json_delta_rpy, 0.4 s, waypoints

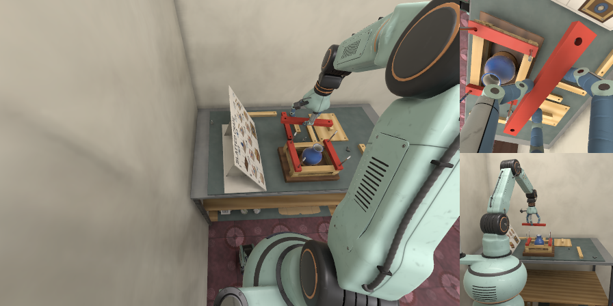R 503 -130 236, 2 1 -100, 99 -15 2, 58, tips 0 -13 146, 42 25 147, -42 25 147. Base. Camera 38 206 737, 54 -3 -84, -5 -100 0

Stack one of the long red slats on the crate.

{"arm": {"position": {"x": -103.0, "y": -32.2, "z": 9.6}, "rotation": {"roll": -0.2, "pitch": 0.5, "yaw": 8.2}, "grip": 0.30, "thumb": {"thumb_x": 0.0, "thumb_y": 5.0, "thumb_z": -2.1}, "index": {"index_x": -0.4, "index_y": -3.8, "index_z": -0.1}, "middle": {"middle_x": 0.4, "middle_y": -3.9, "middle_z": -0.1}}, "base": {"forward": 0.0, "left": -0.2, "turn_left": 0.0}}
